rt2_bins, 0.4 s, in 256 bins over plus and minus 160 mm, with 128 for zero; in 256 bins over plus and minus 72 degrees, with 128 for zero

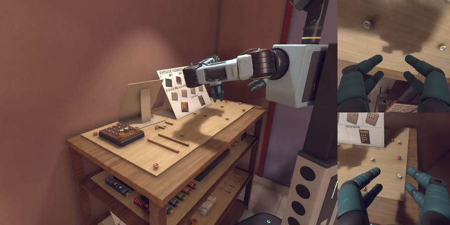R 481 -197 149, 65 46 -60, 58 -82 0, 49, tips 19 -32 131, 19 32 131, -19 32 131, -19 -32 131. L 449 98 111, -18 -16 -97, 67 -74 0, 41, tips 18 29 131, 19 -29 131, -19 -29 131, -19 28 131. Base. Camera -465 854 418, 86 -40 -33, -42 -91 0

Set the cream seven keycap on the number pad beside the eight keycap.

0 129 130 127 128 128 128 145 128 128 128 128 128 128 128 128 128 128 128 128 129 129 128 128 128 128 160 128 128 128 128 128 128 128 128 128 128 128 128 146 95 115
